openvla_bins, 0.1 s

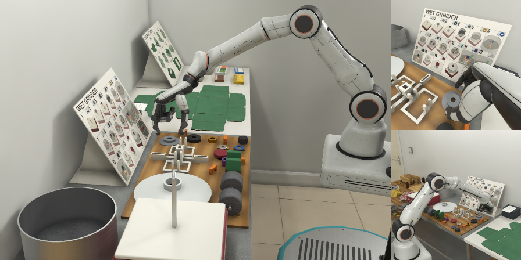R -97 1 1716, 0 100 -1, -100 0 -6, 42, tips 21 22 177, 22 110 178, 9 62 106, -14 57 94, -30 55 85. Base. Camera 1541, 1 -91 -41

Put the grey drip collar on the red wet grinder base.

128 133 131 128 128 128 78 128 128 128 128 128 128 128 128 128 128 128 128 128 128 128 128 128 128
